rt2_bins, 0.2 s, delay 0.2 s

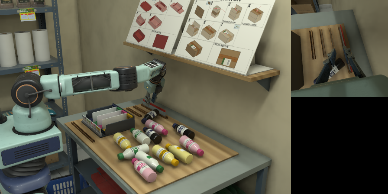R 730 234 92, 20 50 -84, 97 1 23, 30. Base. Camera -231 -1136 726, 53 78 -34, 83 -56 -1

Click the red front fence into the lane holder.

0 131 128 127 129 130 128 200 128 128 128
